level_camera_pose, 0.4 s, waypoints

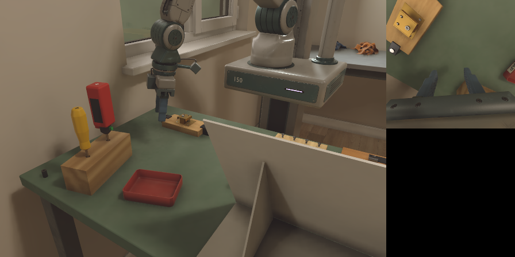R -99 322 752, -14 99 1, 25 4 -97, 52. Base. Camera 426, 0 45 90, 100 1 0
R475580438486599501525504403052 B500500500

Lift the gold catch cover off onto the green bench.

R482582449492600499553504415052
